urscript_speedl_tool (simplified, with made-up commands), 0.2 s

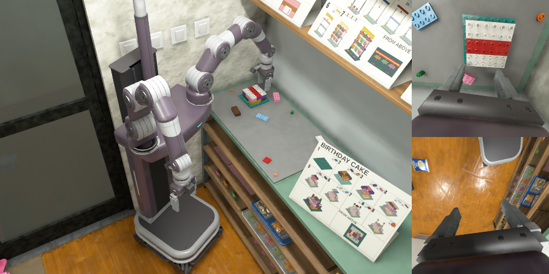R -106 1265 928, 0 100 0, 61 0 79, 94. L 299 1316 1737, 0 100 0, -37 0 93, 67. Base. Camera 2231, -1 70 71, 100 2 0

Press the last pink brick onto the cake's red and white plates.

right: speedl(in_tool([0.000, 0.000, 0.000, 0.00, 0.00, 0.00]), a=5)
right: rq_move(0)
left: speedl(in_tool([-0.146, -0.089, 0.055, 0.00, -0.01, 0.83]), a=5)
left: rq_move(99)
set_base([0.000, 0.000, 0.00])
